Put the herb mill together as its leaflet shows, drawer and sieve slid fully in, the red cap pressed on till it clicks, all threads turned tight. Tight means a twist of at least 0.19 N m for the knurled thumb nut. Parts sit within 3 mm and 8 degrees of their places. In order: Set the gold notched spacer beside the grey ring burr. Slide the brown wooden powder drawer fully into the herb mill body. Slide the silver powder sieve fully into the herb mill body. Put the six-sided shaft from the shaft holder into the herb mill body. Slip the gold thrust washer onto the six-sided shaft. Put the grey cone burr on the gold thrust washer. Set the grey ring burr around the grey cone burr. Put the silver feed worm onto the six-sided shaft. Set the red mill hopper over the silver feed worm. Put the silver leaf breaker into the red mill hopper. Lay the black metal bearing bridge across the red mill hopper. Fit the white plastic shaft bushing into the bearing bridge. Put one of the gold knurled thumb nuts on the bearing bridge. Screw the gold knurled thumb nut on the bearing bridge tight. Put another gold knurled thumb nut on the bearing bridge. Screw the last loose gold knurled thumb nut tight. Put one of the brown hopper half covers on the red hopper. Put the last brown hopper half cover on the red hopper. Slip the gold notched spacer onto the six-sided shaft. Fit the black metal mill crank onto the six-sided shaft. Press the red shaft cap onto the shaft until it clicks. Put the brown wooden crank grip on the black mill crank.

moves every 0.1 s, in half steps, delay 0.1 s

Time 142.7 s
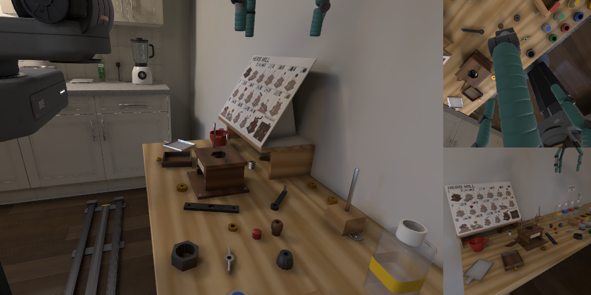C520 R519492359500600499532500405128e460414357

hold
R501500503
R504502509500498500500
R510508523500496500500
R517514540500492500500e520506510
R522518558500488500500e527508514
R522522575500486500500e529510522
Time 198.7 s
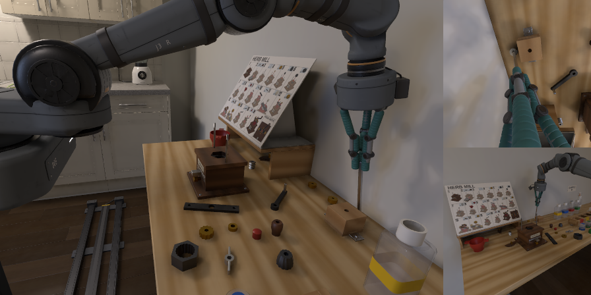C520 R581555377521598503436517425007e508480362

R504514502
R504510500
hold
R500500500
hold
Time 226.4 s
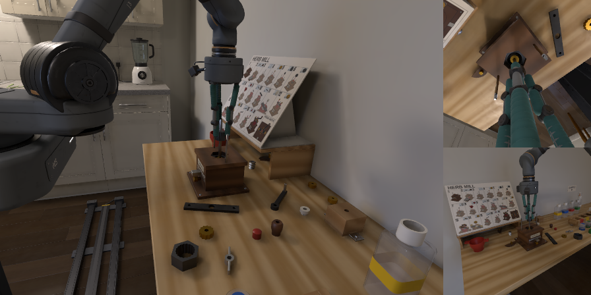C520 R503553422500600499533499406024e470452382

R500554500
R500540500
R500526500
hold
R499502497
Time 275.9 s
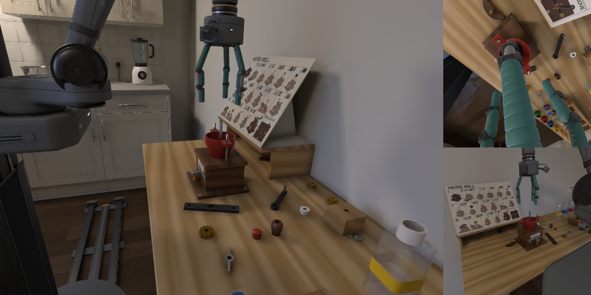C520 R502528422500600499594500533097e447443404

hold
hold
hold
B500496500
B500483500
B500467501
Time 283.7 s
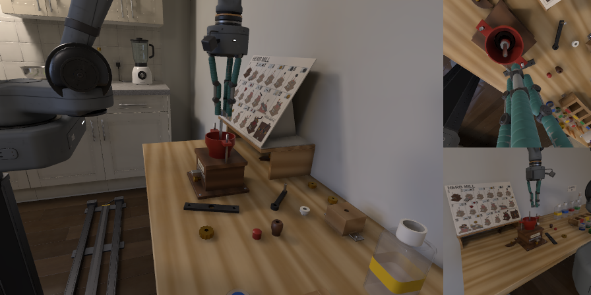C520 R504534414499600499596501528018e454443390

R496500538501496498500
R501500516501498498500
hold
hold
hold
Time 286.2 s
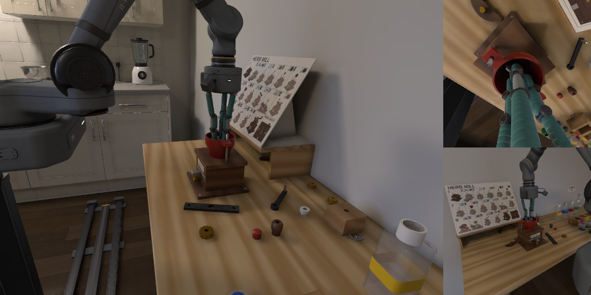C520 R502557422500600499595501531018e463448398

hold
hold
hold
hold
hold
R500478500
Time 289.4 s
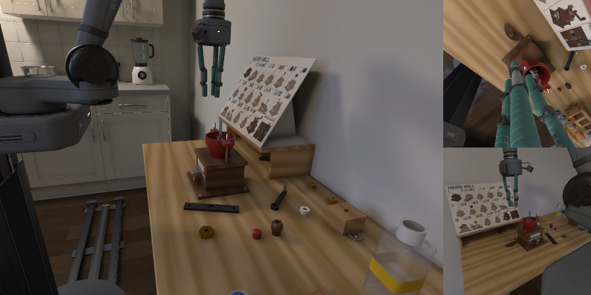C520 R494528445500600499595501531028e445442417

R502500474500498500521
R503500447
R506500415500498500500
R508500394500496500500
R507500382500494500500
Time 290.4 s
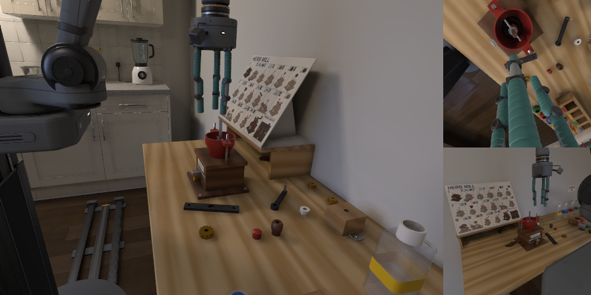C520 R497533404500600500593500537049e442441395

R502608452498496499500
R501616462498496499500
R503616468499494497500
R503614468499494497500
R503602472
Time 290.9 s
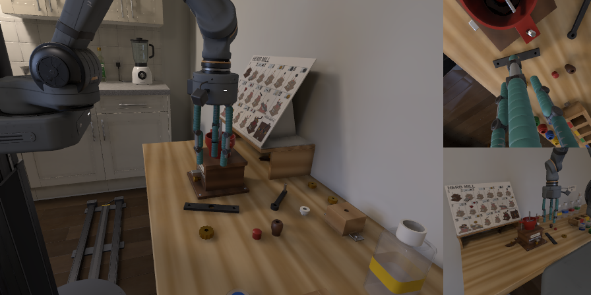C520 R498562390499600500591501542049e456447389

R502586479499498497500
R501558485
R500532491501498498500
R499514497
hold
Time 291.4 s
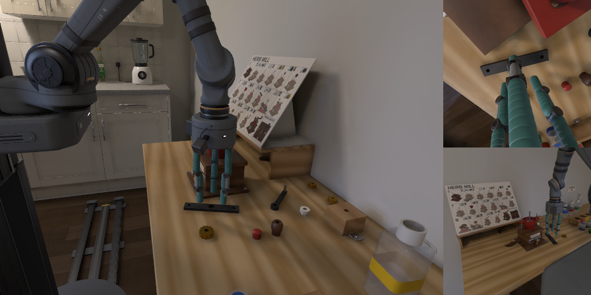C520 R498582384500600500589500545050e468457385

R501500503
R502500501
R500504500
R498518504497498501500
R498534508
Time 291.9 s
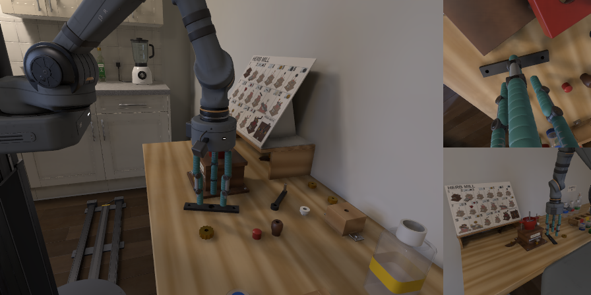C520 R498583384500600500589500545050e469458385

R501538507497498501500
R501530503
R500516500
hold
hold
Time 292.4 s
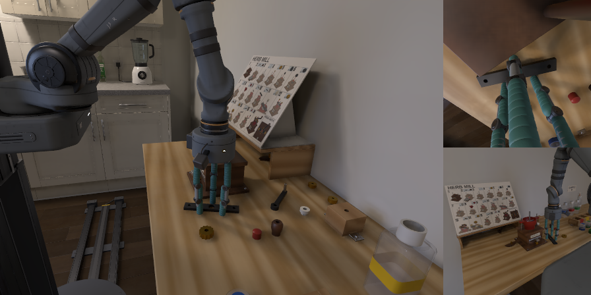C520 R498591385499600499589501546049e474463387

hold
hold
hold
R501500498
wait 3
R500500500500500500460
R500500500500500500460
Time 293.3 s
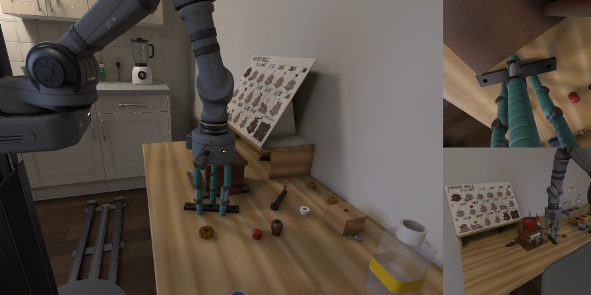C520 R498591385500600499589501546049e474463386

R500500500500500500460
R500500500500500500460
R500500500500500500462
hold
hold
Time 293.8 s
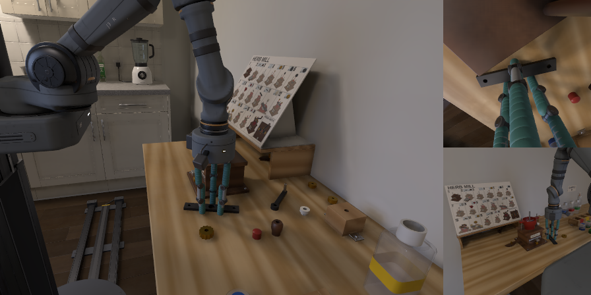C520 R498591385500600499589501546036e474463386

hold
hold
hold
R500476500
R501448503500504500500
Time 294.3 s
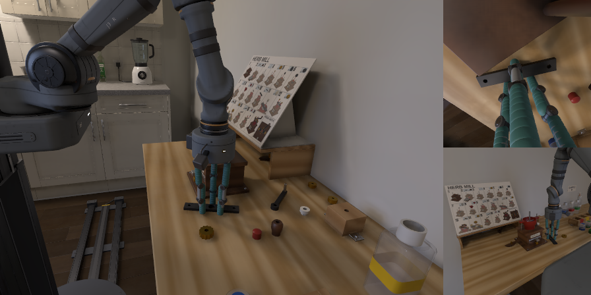C520 R498590385499600499589501546035e474463386

R499418511500518500500
R500402518500536500500
R501392523500548500500
R504388527502552501500
R504388527501552503500
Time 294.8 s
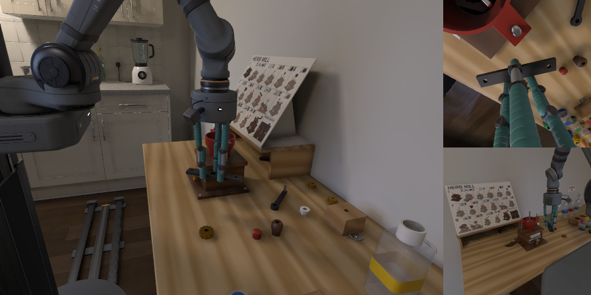C520 R498565389501600499598500520035e460449389

R504390527501554503500
R504396531499556502500
R506406541500558500500
R509432565500556500500
R511460587499550502500
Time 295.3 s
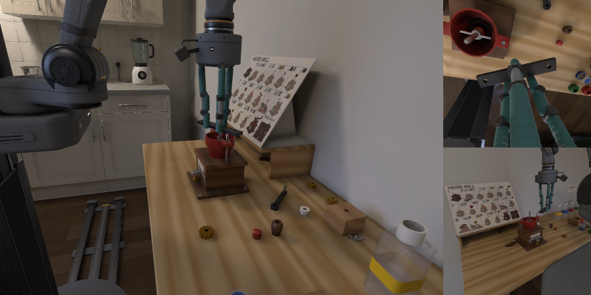C520 R499538398501600499595499468035e445442395

R513490597499546502500
R512508590500542500500
R508512567503532499500
R506508541503520499500
R502504519503510499500
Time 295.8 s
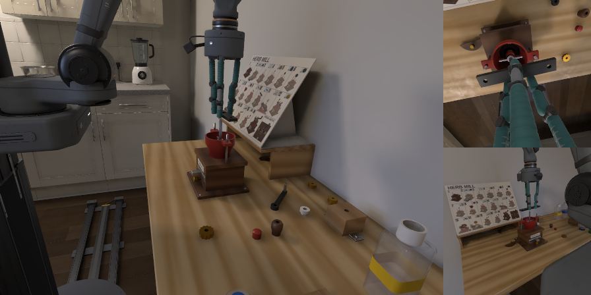C520 R502536420499600499577500436035e448443408

hold
R500500500
hold
R500502500
R494508499
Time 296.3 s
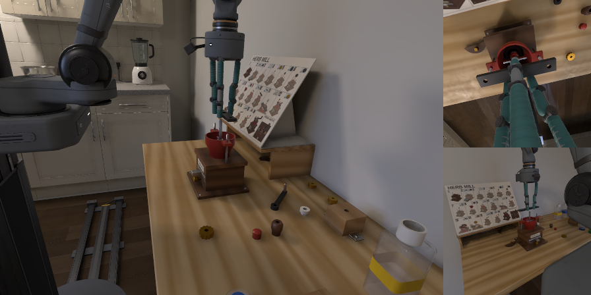C520 R502537421500600500575500434035e449443409

R488514498499498497500
R490516497
R496516500
R500510500
hold
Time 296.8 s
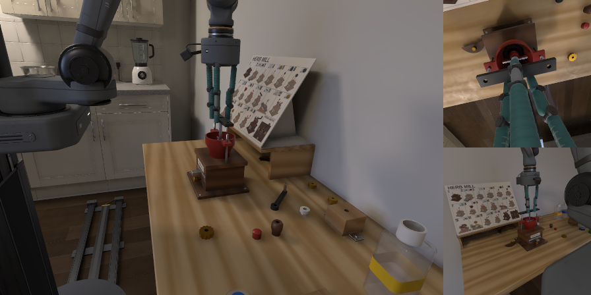C520 R501541421501600499576499435035e448442409

R500500500
hold
R500502500
R500514500
R500526500
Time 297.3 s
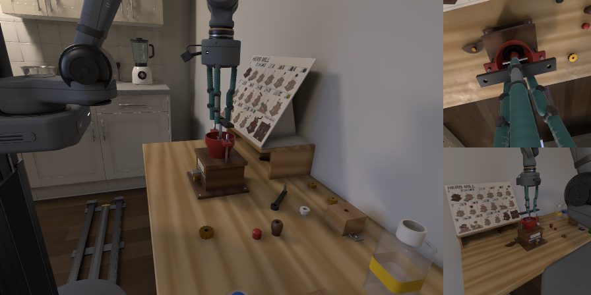C520 R501541421501600499576499435035e448442409

R500526500
R500520500
R500516500
R500514500
R500510500
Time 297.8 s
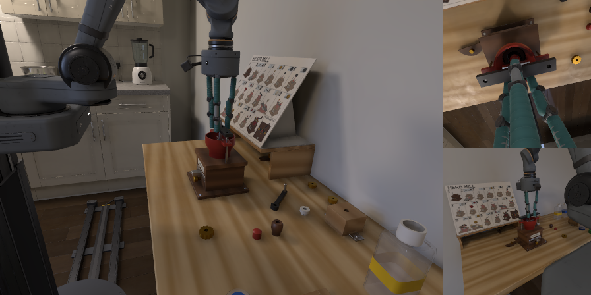C520 R501548421501600499576499435035e451444409

hold
hold
hold
R502504501500502500500
R502510501
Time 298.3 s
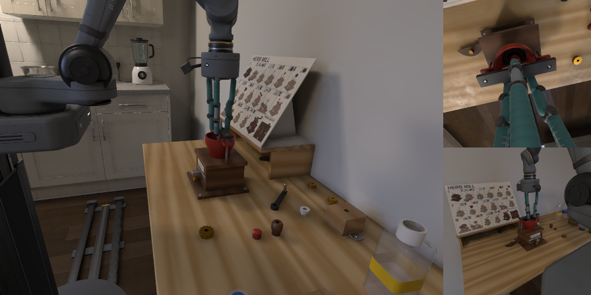C520 R501549421501600499576499434035e451444410

R500514500
R501514498
hold
hold
R500506500
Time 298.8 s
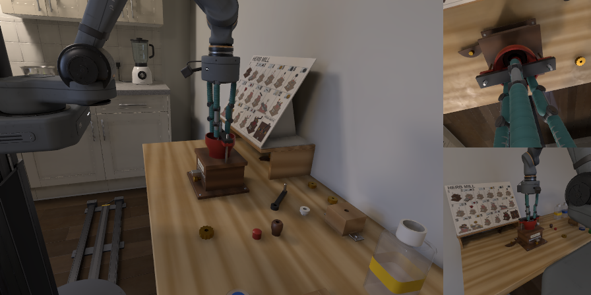C520 R501551421500600501575500434035e453444409

hold
R500504500
R500494500
R500484500
R500486500
hold
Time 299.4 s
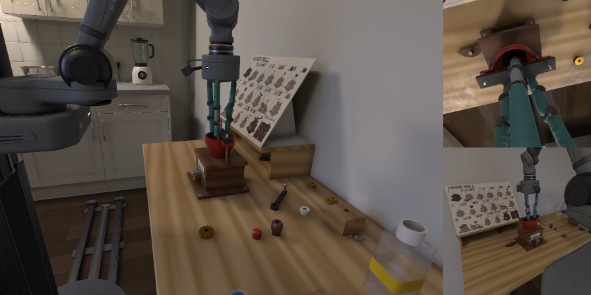C520 R501549421500600499575499434035e452444410

hold
hold
R500504500500496500500
R501508498502492501500
R501512498
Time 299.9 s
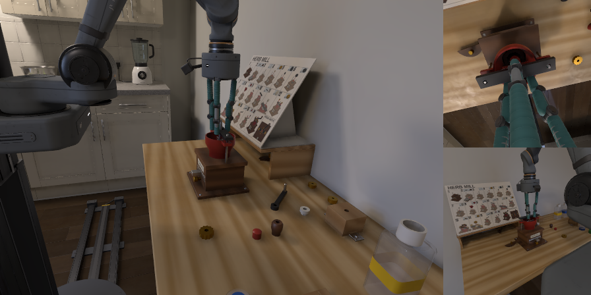C520 R501549421501600499576499435035e452444410

R501516498
R501516498
hold
hold
hold
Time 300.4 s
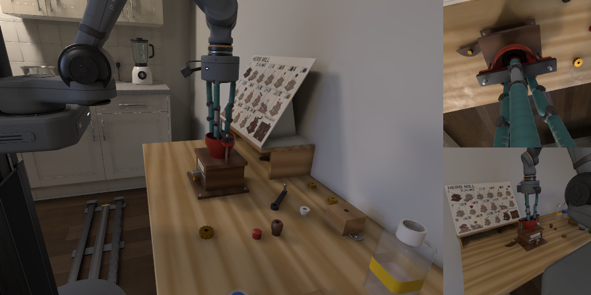C520 R501551421501600499577499436035e452444410

R501496498
R501488498
R501486498
hold
hold
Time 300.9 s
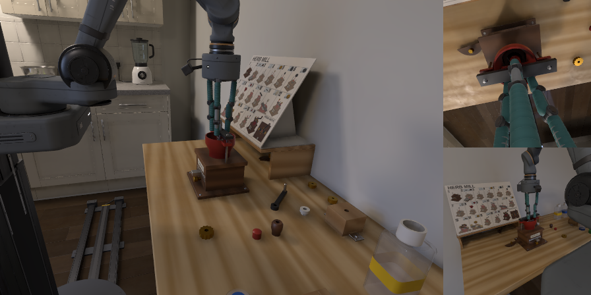C520 R501549421500600500577500436035e452444409

hold
R502504501503500504500
R504508502505502507500
R502514501504502505500
R502516501
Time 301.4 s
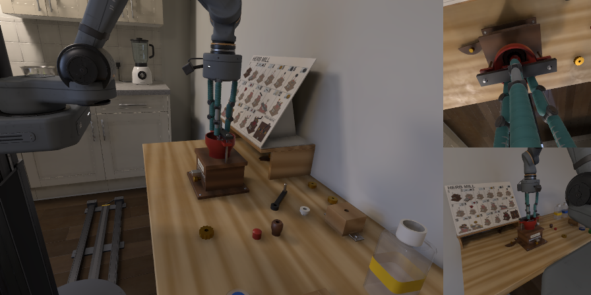C520 R501550421497600502576503435035e454445409

hold
R501502503500500500500
hold
hold
R500500500500500500510
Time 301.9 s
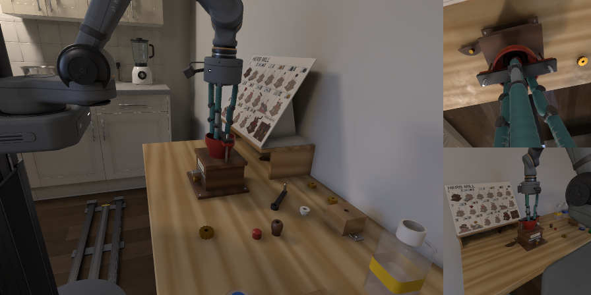C520 R501552421497600502576504435035e455445409

hold
hold
hold
R500500500
hold
hold
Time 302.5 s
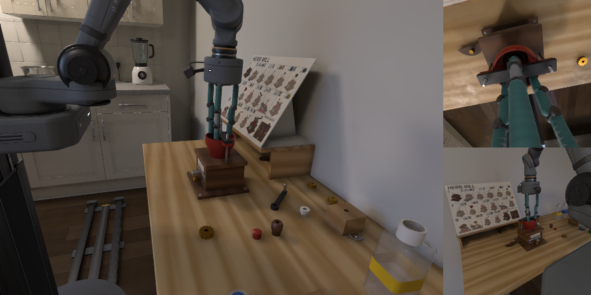C520 R501552421497600502576504435046e455445409

R500482500
R500460500
R497438501
R497428501
R500426500500498500500
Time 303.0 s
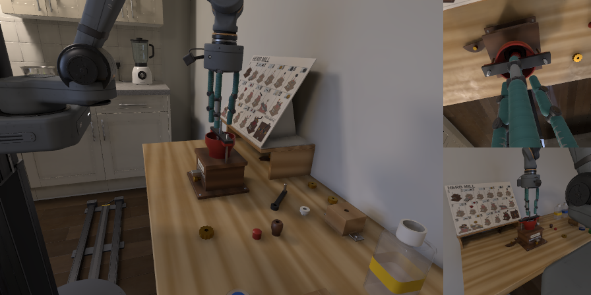C520 R501542421497600502576504435046e451444408

R500432500
R500450500
R500468500
R500486500
hold
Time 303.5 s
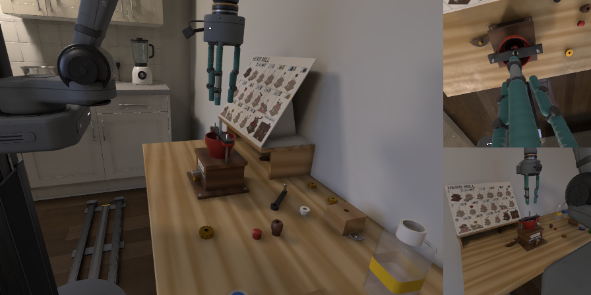C520 R501527421498600503576504435046e446442407

R500500500
hold
B500498500
B500490500
B500476500
B500461500
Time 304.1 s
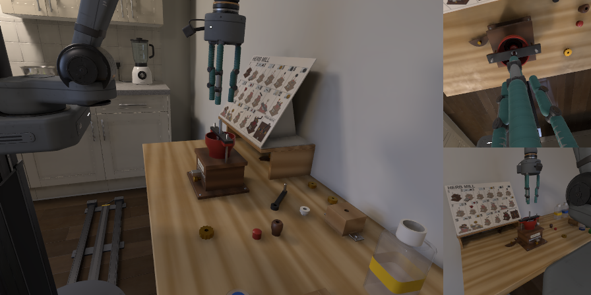C520 R501527419497600502576503435045e447442406

B500453500
B500454500
B500464500
B500479500
hold
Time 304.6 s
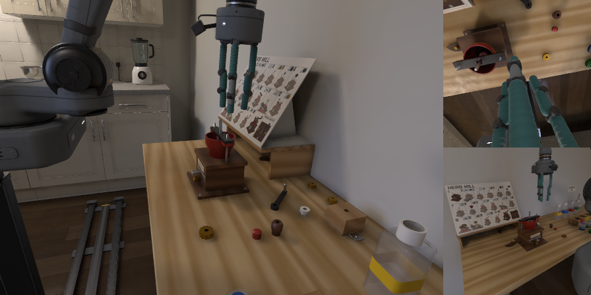C520 R509527397497600503576504435046e454442385

hold
hold
hold
hold
hold
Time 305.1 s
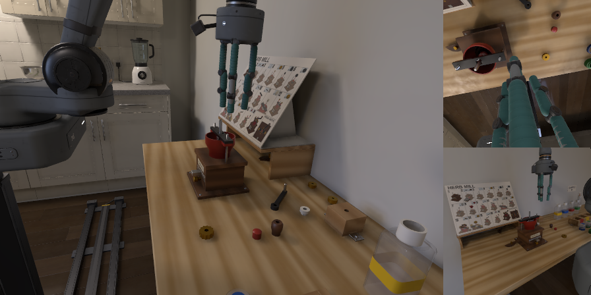C520 R509527397497600502576504435045e454442383

hold
R513516496500500500490
R530532491
R549552485
R561566482499500497500
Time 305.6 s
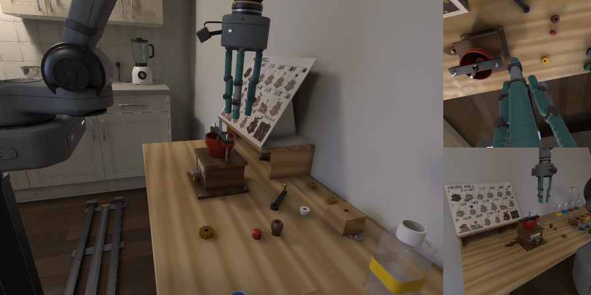C520 R513532396497600502576504435037e458443383

R569576480
R575580478
R577582477499500497500
R577582477498500495500
R576582479
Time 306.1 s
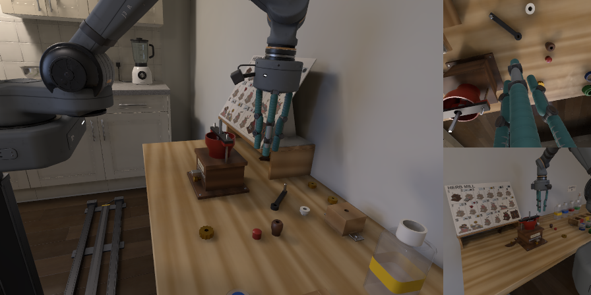C520 R532553390497600501576503435035e478455383

R575580478
R575580476
R575578478498500495500
R563566483
R549552487
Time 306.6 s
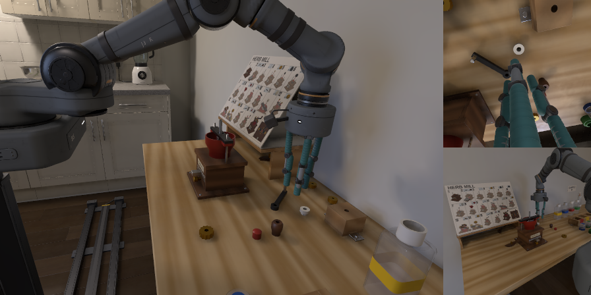C520 R551575384498600500576502435036e496477382

R534532491
R521518495
R511506497
hold
hold
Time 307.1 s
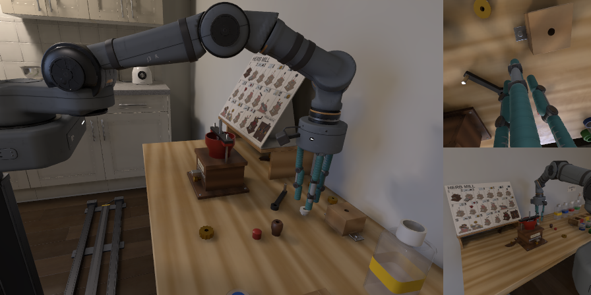C520 R557581383499600500576501435035e502490381

hold
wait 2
R499500502
R501500503
hold
hold
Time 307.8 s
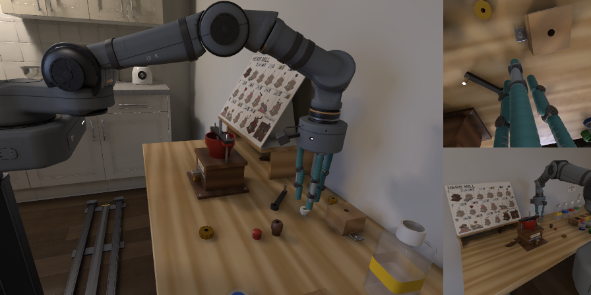C520 R558581383500600500576500435035e502489381

hold
R498516504498500499500
R496530507
R498534508
R501528503
R500516500
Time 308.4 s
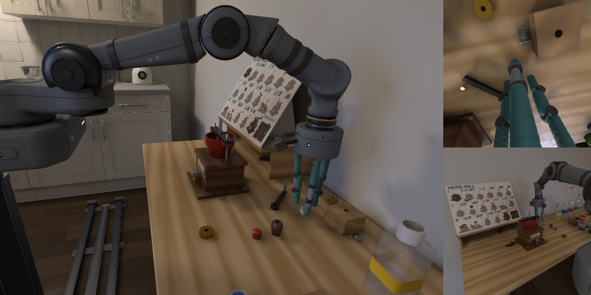C520 R557586384500600499576499435036e502491382

hold
hold
R500500500500500500465
hold
hold
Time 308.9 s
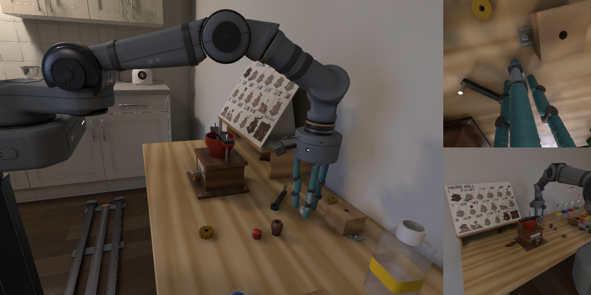C520 R557588384500600499576499435035e502492382

hold
hold
hold
hold
hold
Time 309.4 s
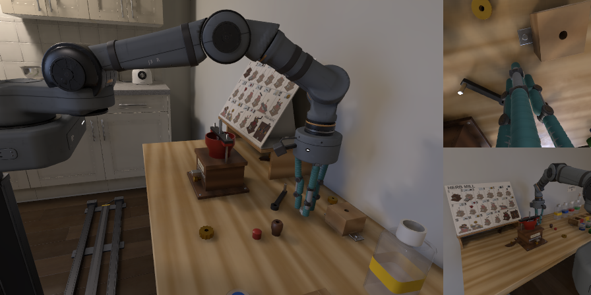C520 R557588384500600499576499435023e502493382

R499474502
R495448504
R479422514
R459412526500500500500
R450404535
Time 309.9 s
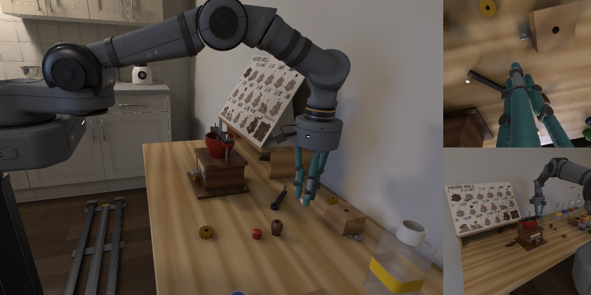C520 R556578385501600499576499435022e500484383

R446402539
R443404540
R443404540
R442406542
R439410545
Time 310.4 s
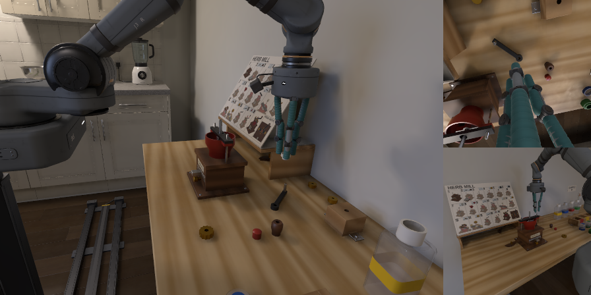C520 R542552395502600500576498435022e484461388

R430422552
R420440558
R411460564
R409478568
R413492563
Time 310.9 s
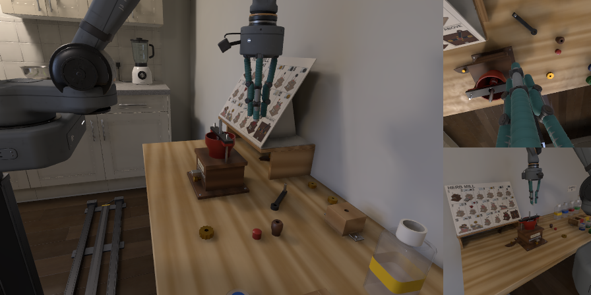C520 R522533410502600499576498435022e466447393

R424500555
R446502539
R467500524
R486500511501500503500
hold
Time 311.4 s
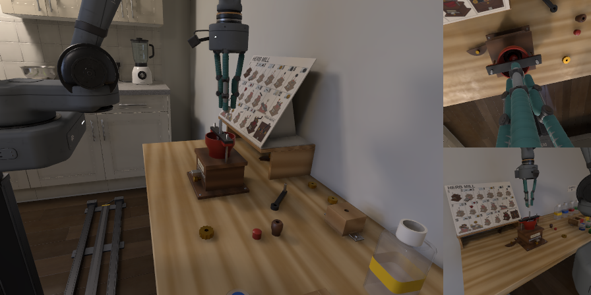C520 R505532422501600499576498435022e454442397

hold
hold
R493512496
R485522494
R487522495
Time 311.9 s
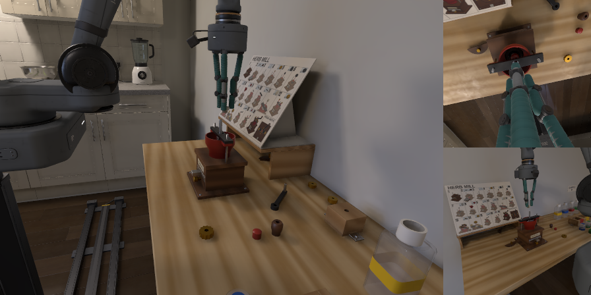C520 R504533422501600499576499435022e453442397

R493518496
R497516496
R500514500
R500508500
hold
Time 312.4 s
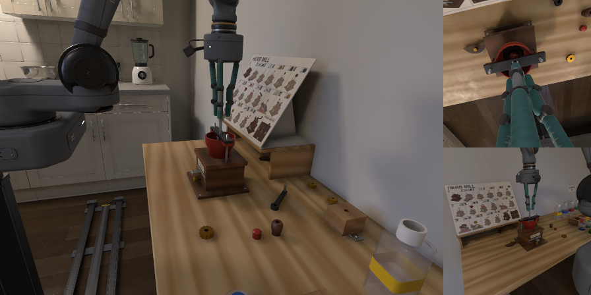C520 R502538421501600499576499435022e453442397

hold
R502518501
R501538503
R501540503
R501530503
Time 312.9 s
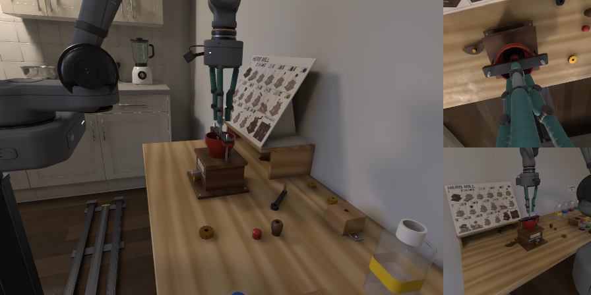C520 R502543422501600499576499435022e455443398

R500514500
hold
R500500500
hold
hold
R500504500
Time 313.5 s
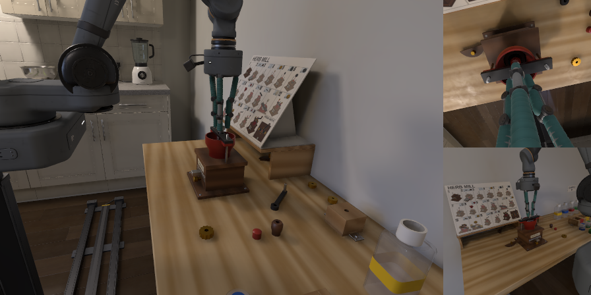C520 R502547422501600500576499435022e456444399

R500510500
R500514500
R500512500
R500506500
R498502499
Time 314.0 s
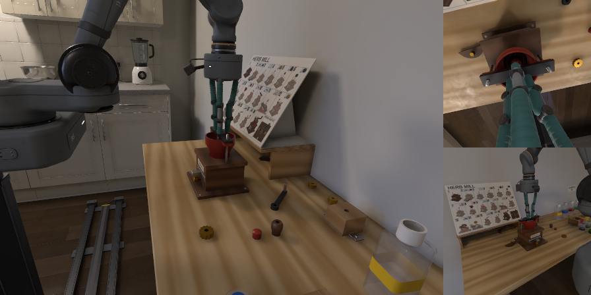C520 R502549422501600500576499435022e458444399

hold
hold
R500500500499500502510
hold
hold
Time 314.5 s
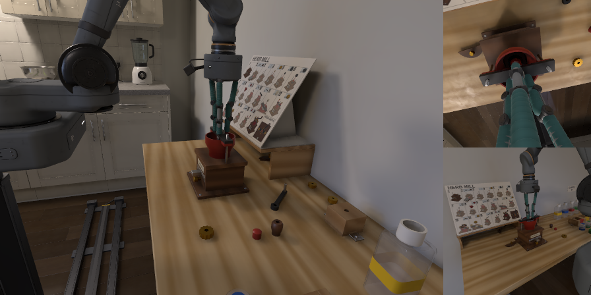C520 R502550422500600499576499435024e458444399

hold
hold
hold
R500476500
R504452500
R522436500504496497500
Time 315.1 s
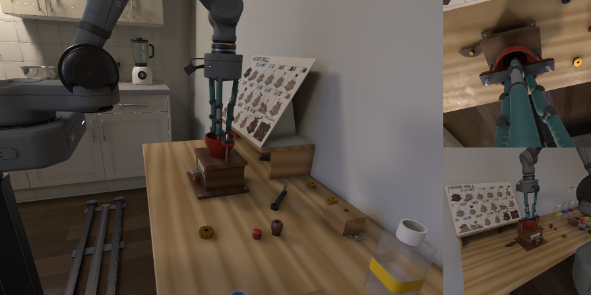C520 R502548422500600499576499435032e457444399

R546434502505492494468
R579442500508486493500
R601456501511480492500
R613466500514478489500
R614476501515478488500
